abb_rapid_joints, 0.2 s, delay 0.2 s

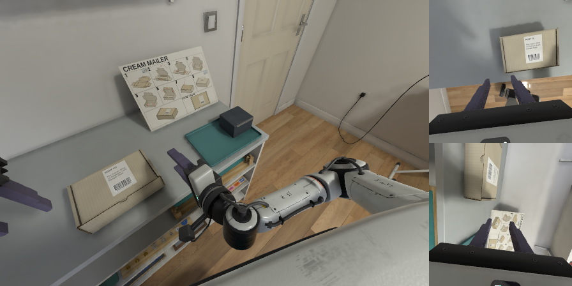R joints 42 33 -89 134 -30 -78 -12, 439 0 161, 90 36 -25, 24 10 97, 51. L joints 80 72 -64 129 92 -103 78, 361 310 208, 10 4 -99, 38 -92 0, 60. Torso joints 375. Base. Head -18 48. Camera 145 -24 542, 64 -21 -74, -31 -95 0
T_ROB_R: MoveAbsJ [41.8,32.8,-89.3,133.8,-30.1,-77.8,-12.3], vmax, fine, tool0;
T_ROB_R: g_MoveTo 50.5;
T_ROB_L: MoveAbsJ [79.9,72.4,-64.3,128.9,91.7,-103.3,77.8], vmax, fine, tool0;
T_ROB_L: g_MoveTo 59.8;
Set_torso [375.1];
Set_base [0.0,0.0,0.0];
Set_head [-17.9,48.1];

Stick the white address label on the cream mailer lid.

Stop;
